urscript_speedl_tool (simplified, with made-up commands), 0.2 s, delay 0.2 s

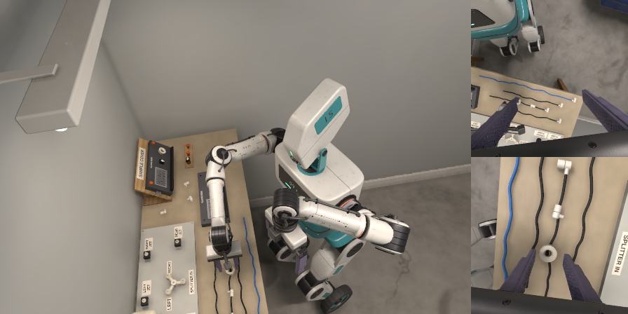R -172 1335 586, 0 100 0, -99 0 -12, 54. L 44 987 476, 0 100 0, 51 0 -86, 128. Base. Camera 1384, -8 75 66, 99 11 0

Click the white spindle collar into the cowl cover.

right: speedl(in_tool([-0.003, -0.008, 0.046, 0.00, 0.00, 0.00]), a=5)
right: rq_move(147)
left: speedl(in_tool([0.000, 0.000, 0.000, 0.00, 0.00, 0.00]), a=5)
left: rq_move(0)
set_base([0.000, 0.000, 0.00])
